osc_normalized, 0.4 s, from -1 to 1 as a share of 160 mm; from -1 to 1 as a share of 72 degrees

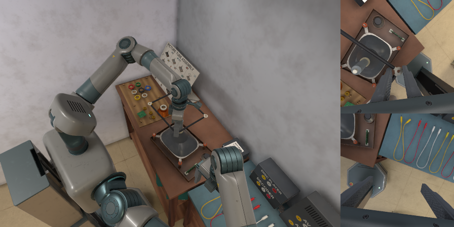R 348 -401 379, 0 0 -100, 0 -100 0, 128. L 469 -68 296, -11 -9 -99, -72 -68 14, 28. Base. Camera 54 -508 1144, 42 50 -76, 78 -63 2

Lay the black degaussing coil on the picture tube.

[0.000, -0.002, -0.001, 0.000, 0.000, 0.000, -1.00, -0.021, -0.222, -0.535, 0.001, 0.001, 0.021, 0.77, 0.000, 0.000, 0.000]
